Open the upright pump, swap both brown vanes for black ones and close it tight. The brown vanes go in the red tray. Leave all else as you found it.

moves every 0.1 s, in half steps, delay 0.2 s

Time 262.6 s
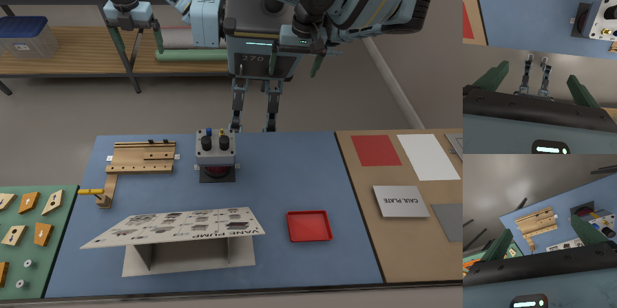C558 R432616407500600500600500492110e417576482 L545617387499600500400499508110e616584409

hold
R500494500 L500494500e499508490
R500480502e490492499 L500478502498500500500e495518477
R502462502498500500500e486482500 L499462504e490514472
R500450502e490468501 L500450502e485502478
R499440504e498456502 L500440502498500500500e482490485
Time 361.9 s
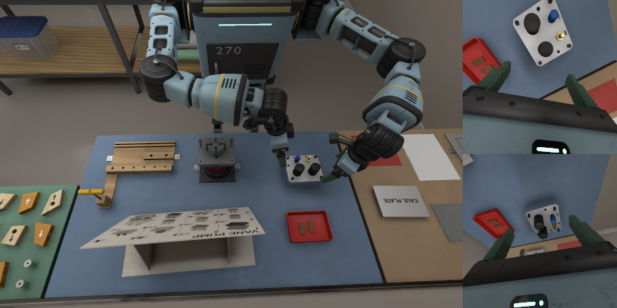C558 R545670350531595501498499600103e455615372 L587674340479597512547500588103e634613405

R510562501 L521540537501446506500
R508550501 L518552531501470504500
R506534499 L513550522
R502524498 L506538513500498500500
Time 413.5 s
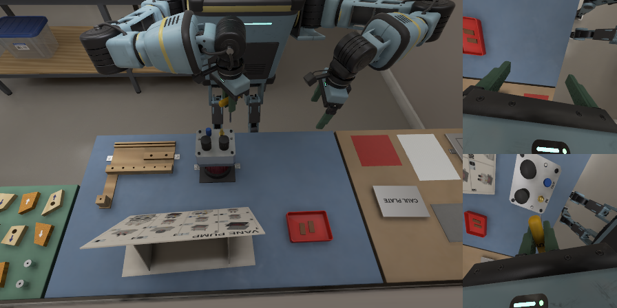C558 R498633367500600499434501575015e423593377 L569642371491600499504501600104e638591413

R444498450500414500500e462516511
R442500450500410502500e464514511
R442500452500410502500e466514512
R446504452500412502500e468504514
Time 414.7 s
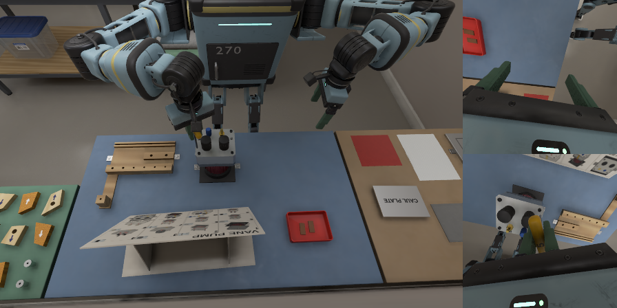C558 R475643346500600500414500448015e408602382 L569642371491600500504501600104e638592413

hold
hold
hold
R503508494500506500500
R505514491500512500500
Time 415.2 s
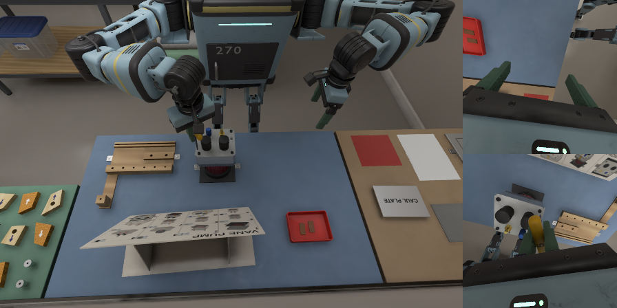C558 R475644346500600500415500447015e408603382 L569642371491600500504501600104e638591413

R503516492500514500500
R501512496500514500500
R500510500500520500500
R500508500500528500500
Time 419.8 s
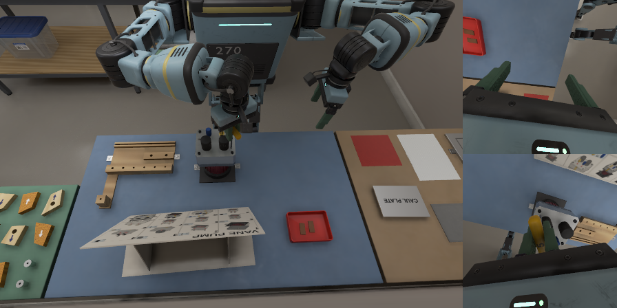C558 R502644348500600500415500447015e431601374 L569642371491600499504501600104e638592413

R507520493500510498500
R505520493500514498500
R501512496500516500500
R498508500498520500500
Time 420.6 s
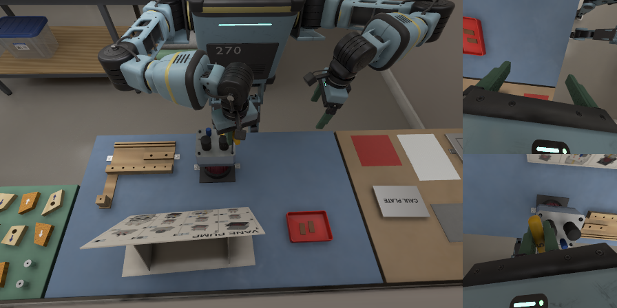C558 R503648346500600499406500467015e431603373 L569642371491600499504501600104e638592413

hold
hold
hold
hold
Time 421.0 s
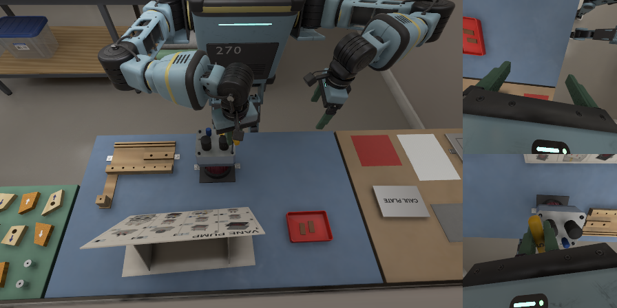C558 R503648346500600500405500469015e431603374 L569643371491600500504501600104e638592413

R500498500
R500494500
R500486500
R500478500
R500466500
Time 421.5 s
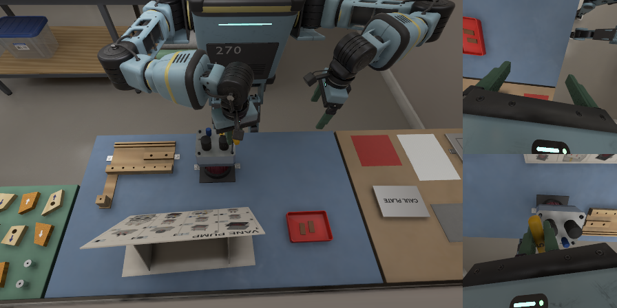C558 R503647346500600500405500469015e431603374 L569643371491600500504501600104e638591413

R500454500
R496442499502502500500
R488436498502508500500e501460506
R467452493500520500500e478454513
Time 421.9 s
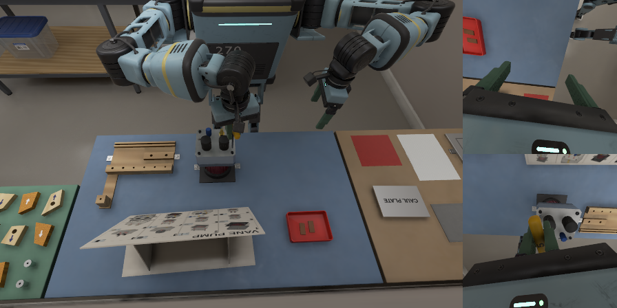C558 R503637346500600500405500470015e432598374 L569643371491600500504501600104e638591413

R439478486500536500500e453466518
R408496477500554500500e431490521
R387502472500568500500e416504527
R375504471500576500500e413508533
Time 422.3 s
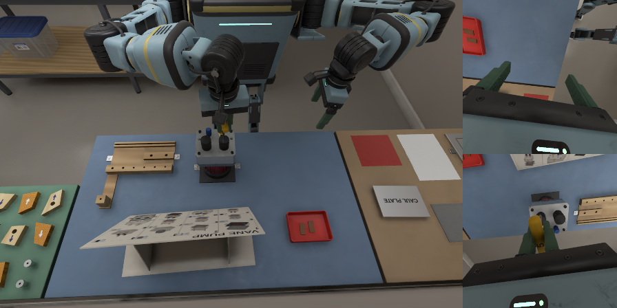C558 R491631343500600500400500495015e423591378 L569643371491600500504501600104e638592413

R373502471500578500500e418504537
R373504469500578500500e426506538
R373510469500576500500e434510538
R373516469500572500500e441514536
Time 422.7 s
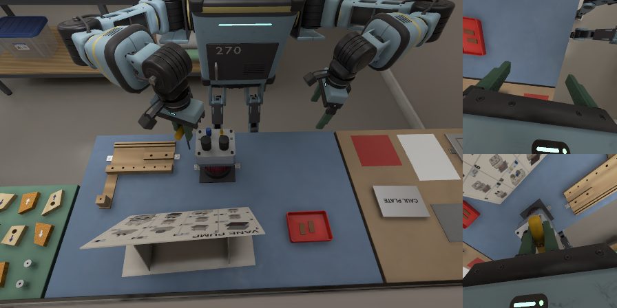C558 R467632338501600500410500544015e409592383 L569642371491600499504501600104e638592413

R375524471500566500500e447516535
R377534471500560502500e456520530
R381542470500556500500e462520529
R385556470500548500500
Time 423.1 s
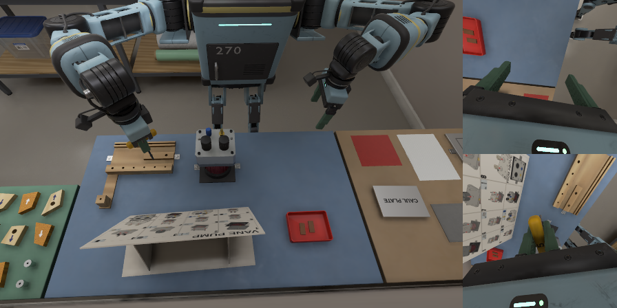C558 R440636331501600500444500583015e396595391 L569643371491600500504501600104e638592413

R389562473500540500500
R393572473500532502500
R397578472500526502500
R401580474500524502500
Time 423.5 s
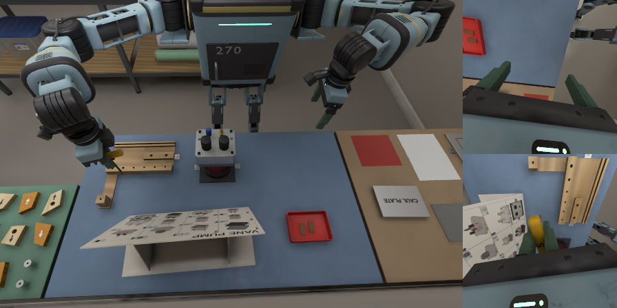C558 R415648325501600501475500597015e389601396 L569643371491600500504501600104e638592413

R406580475498524500500
R424580480498518500500
R450576485500512502500
R475562491
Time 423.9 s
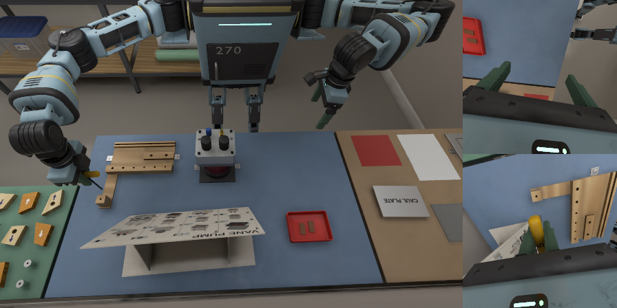C558 R394666320501600500493500600015e388609397 L569642371491600499504501600104e638592413

R494544497
R502524498
R502510500
hold
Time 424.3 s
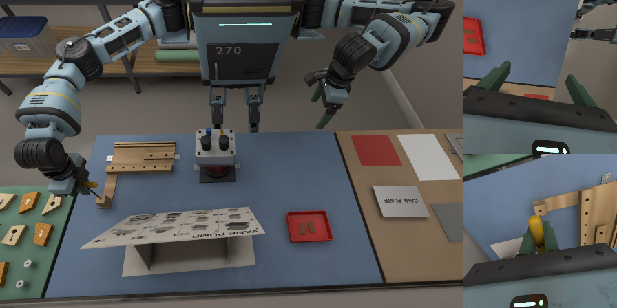C558 R389678318499600501497499600015e390615395 L569643371491600500504501600104e638592413

hold
hold
R494506501498500498500
R490512503
R490514503
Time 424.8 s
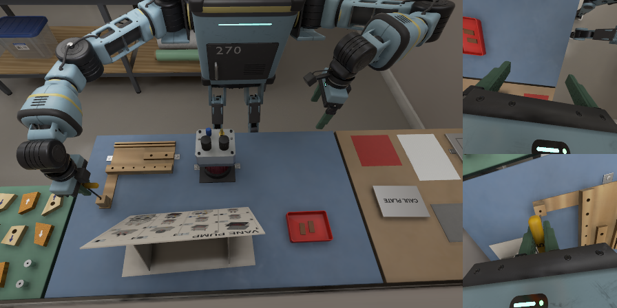C558 R389678318500600500496500600015e390615395 L569642371491600500504501600104e638592413

R496510499
R500508500
R502506500
R500506500
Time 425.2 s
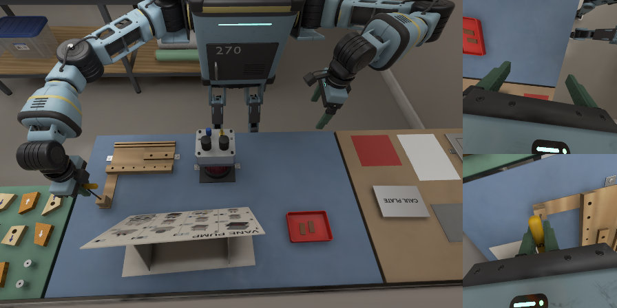C558 R387681318501600500497500600015e389616395 L569643371491600500504501600104e638592413

hold
hold
hold
hold
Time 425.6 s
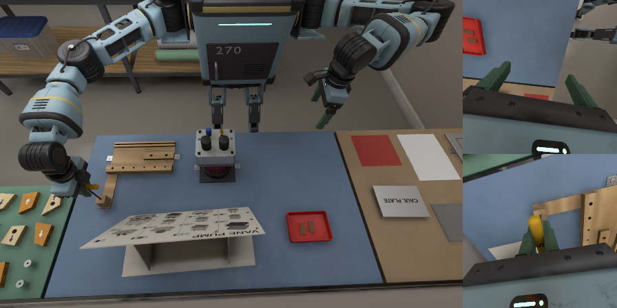C558 R387682319500600500497500600015e389617395 L569643371491600500504501600104e638592413

R500512500
R500524500
R502532500
R500530498e505506497
R500526498
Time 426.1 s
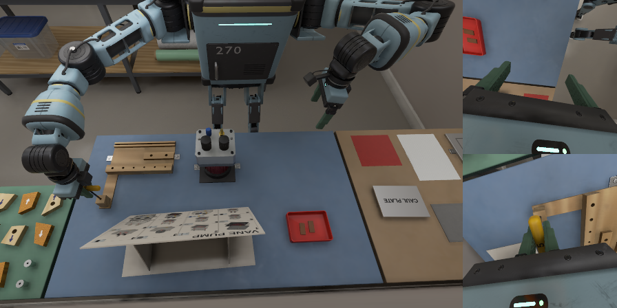C558 R388686319501600500497500600015e390618395 L569643371491600500504501600104e638592413

R500522500
R502514500
hold
hold
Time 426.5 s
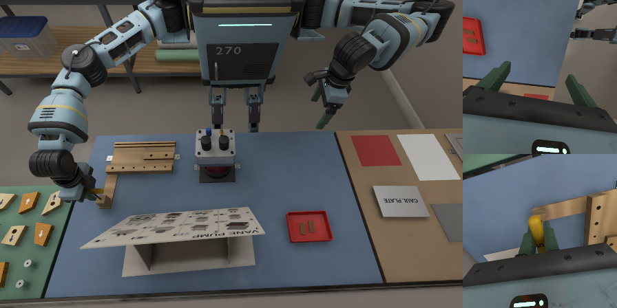C558 R388691319500600500497500600015e391620394 L569642371491600500504501600104e638592413

hold
R500500498500500498540
R500500498500500498540
R500502500500500500540
R500502502500500500540
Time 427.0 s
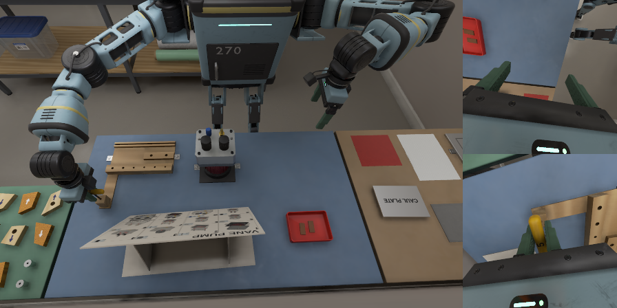C558 R388691318501600500497500600026e391620394 L569642371491600500504501600104e638592413

R500500502500500500532
hold
hold
hold
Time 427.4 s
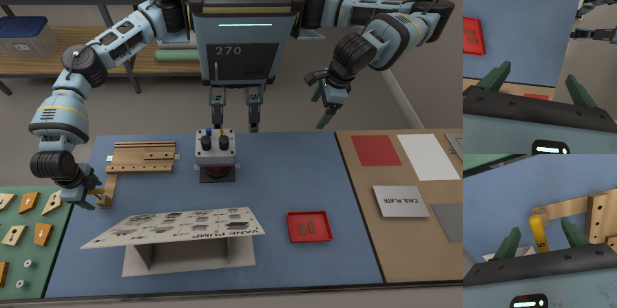C558 R388691319501600500497500600080e391620394 L569643371491600500504501600104e638592413

R498490500
R498472500
R500450502
R501432504
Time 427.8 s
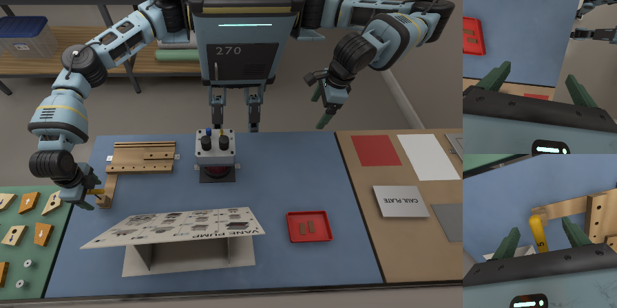C558 R388689318501600500496500600080e390619394 L569643371491600500504501600104e638592413

R506424519
R515426540
R520426561e449464560
R526420576
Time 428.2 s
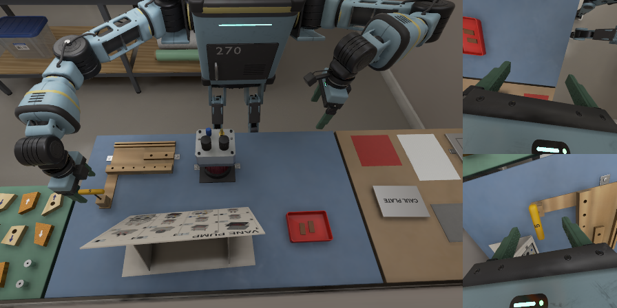C558 R389676321501600500496500600080e387615397 L569643371491600500504501600104e638592413

R528422578
R527430572
R520446557
R513462538
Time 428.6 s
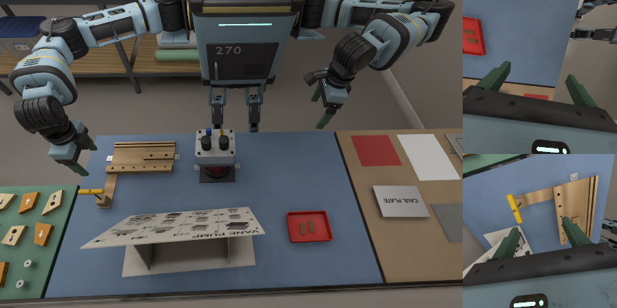C558 R394659336500600499496501600080e377608410 L569642371491600500504501600104e638592413

R507478521
R505490509
R501496504
hold
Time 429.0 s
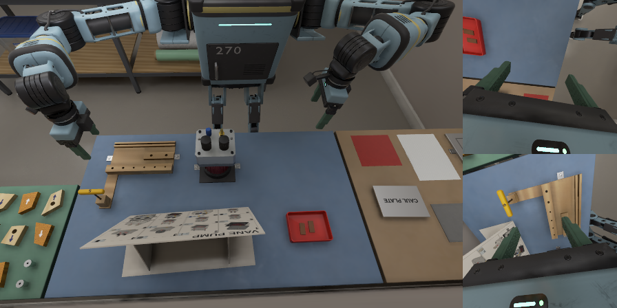C558 R396652344501600500496500600080e373606417 L569643371491600500504501600104e638592413

hold
hold
hold
hold
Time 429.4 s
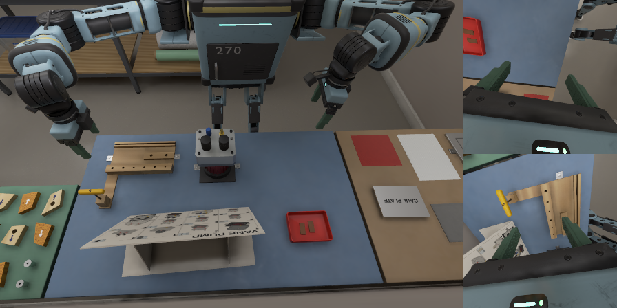C558 R396651344501600500496500600080e373606417 L569642371491600500504501600104e638592413

hold
hold
hold
hold
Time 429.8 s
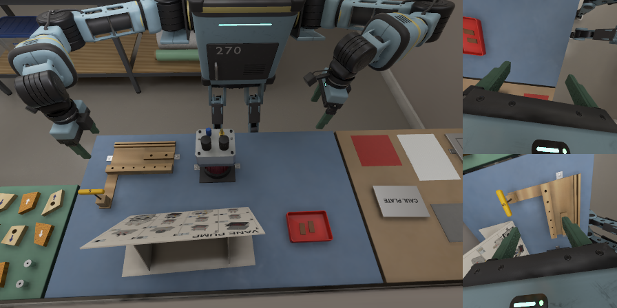C558 R396651344501600500496500600080e373606417 L569642371491600500504501600104e638592413

hold
hold
hold
hold
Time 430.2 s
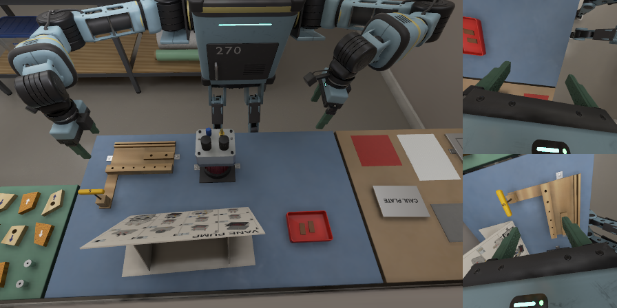C558 R396651344501600500496500600080e373606417 L569642371491600500504501600104e638592413

done
